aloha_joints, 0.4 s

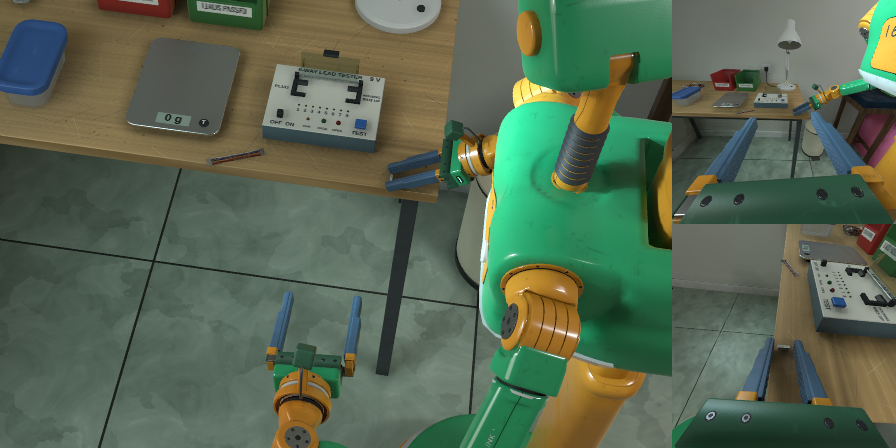R joints -50 11 26 104 -79 22 -84, 259 -317 14, 84 -1 -54, 0 -100 1, 28. L joints 16 50 -15 94 131 -79 107, 330 93 240, -1 -99 -17, -99 -1 12, 80. Torso joints 781. Camera 259 811 1434, 5 -58 -81, -99 -14 4
[0.283, 0.875, -0.263, 1.649, 2.283, -1.376, 1.861, 1.00, -0.881, 0.191, 0.460, 1.817, -1.375, 0.382, -1.458, 0.35, 0.781]

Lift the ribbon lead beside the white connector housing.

[0.278, 0.872, -0.265, 1.668, 2.276, -1.360, 1.866, 1.00, -0.893, 0.201, 0.455, 1.835, -1.387, 0.370, -1.432, 0.35, 0.782]
